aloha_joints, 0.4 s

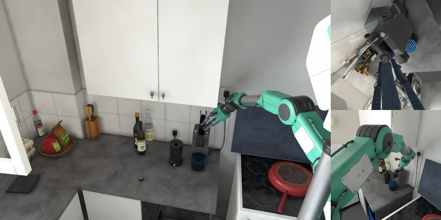R joints -27 37 22 59 41 43 2, 876 575 300, 16 58 -80, 3 -81 -58, 32. Torso joints 265. Camera -631 511 1284, 84 19 -50, 22 -98 0
[-0.467, 0.645, 0.387, 1.026, 0.714, 0.756, 0.034, 0.25, 0.265]

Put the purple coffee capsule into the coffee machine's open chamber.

[-0.471, 0.661, 0.379, 1.011, 0.707, 0.759, 0.045, 0.10, 0.265]
